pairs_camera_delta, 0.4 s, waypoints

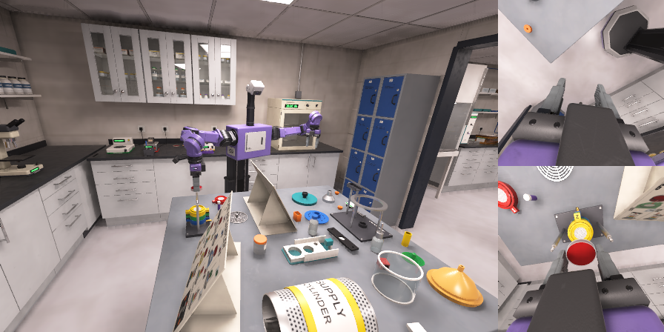R -255 98 1008, -3 95 32, 25 31 -92, 55. L 477 -156 1577, -4 95 32, -83 -20 51, 58. Base. Camera 646, 4 -95 -32

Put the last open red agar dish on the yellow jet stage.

R: position x=-3 y=+76 z=+25 rotation rx=+0.3 ry=+0.1 rz=-0.2 grip=-3 | L: position x=+0 y=+0 z=-1 rotation rx=-0.2 ry=+0.4 rz=+0.1 | base forward=+0 left=+0 turn_left=+0.0
